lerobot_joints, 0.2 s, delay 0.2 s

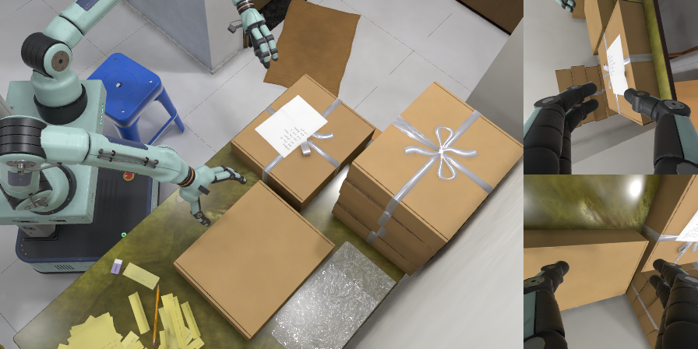R joints -31 19 -30 122 -52 19 -7, 611 -239 192, 50 -2 -86, 62 71 34, 143, tips 0 -84 177, 15 82 178, -15 81 178. L joints 54 67 69 70 -31 64 -99, 766 268 201, 37 -85 -38, -15 34 -93, 44, tips 0 34 176, 15 -32 178, -15 -33 178. Torso joints 388. Camera 685 -834 1664, 3 42 -91, 100 -3 2
{"right_j1.pos": -30.9, "right_j2.pos": 18.8, "right_j3.pos": -29.7, "right_j4.pos": 122.4, "right_j5.pos": -52.3, "right_j6.pos": 19.0, "right_j7.pos": -7.1, "right_grip.pos": 94, "right_thumb_x.pos": 0.0, "right_thumb_y.pos": -83.5, "right_thumb_z.pos": 177.0, "right_index_x.pos": 15.2, "right_index_y.pos": 81.8, "right_index_z.pos": 178.3, "right_middle_x.pos": -15.2, "right_middle_y.pos": 81.5, "right_middle_z.pos": 178.0, "left_j1.pos": 54.0, "left_j2.pos": 66.6, "left_j3.pos": 69.2, "left_j4.pos": 70.1, "left_j5.pos": -30.6, "left_j6.pos": 63.9, "left_j7.pos": -98.8, "left_grip.pos": 29, "left_thumb_x.pos": 0.0, "left_thumb_y.pos": 34.1, "left_thumb_z.pos": 176.4, "left_index_x.pos": 15.2, "left_index_y.pos": -32.3, "left_index_z.pos": 178.1, "left_middle_x.pos": -15.2, "left_middle_y.pos": -32.6, "left_middle_z.pos": 177.7, "t1.pos": 387.9}

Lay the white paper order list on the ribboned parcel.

{"done": true}
